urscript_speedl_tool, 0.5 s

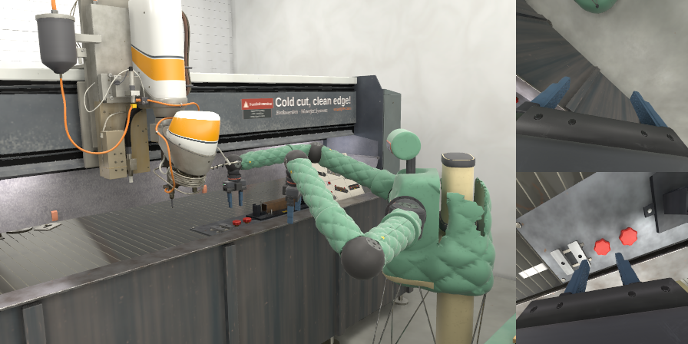R -127 502 2184, 0 100 0, 84 0 54, 48. L 125 419 1640, -4 98 20, -31 18 -93, 110. Base. Camera 613, 0 15 99, 100 3 0

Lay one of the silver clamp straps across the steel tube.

speedl(in_tool([-0.028, -0.119, 0.085, -0.01, 0.00, -0.32]), a=5) # right
rq_move(144) # right
speedl(in_tool([-0.001, 0.000, 0.001, 0.00, 0.00, 0.00]), a=5) # left
rq_move(0) # left
set_base([0.000, 0.000, 0.000])
